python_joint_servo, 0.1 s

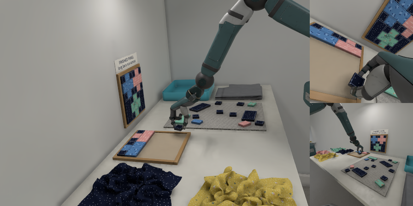R joints 27 46 107 -10 14, 594 -243 56, 9 12 -99, 79 -62 0, 19, tips 15 22 124, 15 69 126, 6 44 72. Torso joints 664. Base. Camera 685 837 518, 0 -95 -30, -99 3 -10
arm.servo_j([0.467, 0.798, 1.862, -0.177, 0.253])
arm.gripper.move(0.019)
arm.move_thumb(0.015, 0.022, 0.124)
arm.move_index(0.015, 0.069, 0.126)
arm.move_middle(0.006, 0.044, 0.072)
torso.move(0.664)
base.move(0.000, 0.000, 0.000)

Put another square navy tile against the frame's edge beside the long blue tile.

arm.servo_j([0.370, 0.836, 1.772, -0.126, 0.253])
arm.gripper.move(0.017)
arm.move_thumb(0.015, 0.023, 0.125)
arm.move_index(0.015, 0.068, 0.125)
